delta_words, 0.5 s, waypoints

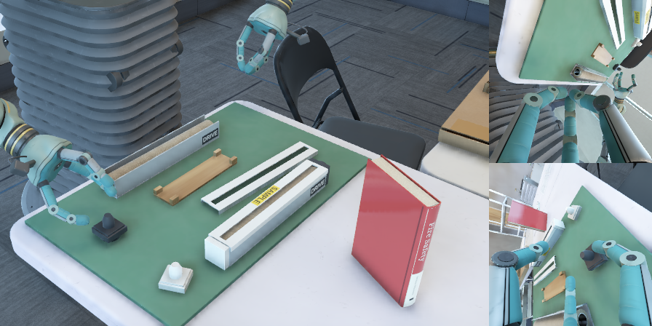R -239 636 811, 83 45 -34, -39 89 24, 76, tips 0 -46 146, 40 23 147, -40 23 147. L 21 592 1256, -43 73 -53, 44 -34 -83, 3, tips 0 7 147, 12 -7 147, -6 -5 148. Camera 727, 1 57 82, 100 -2 0

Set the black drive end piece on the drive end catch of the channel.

R left 1 down 3 near 1 tipnear 3 tipleft 2 close 1t500502500i499500500m501500500 L right 0 close 3t500495497i491506497m507504496
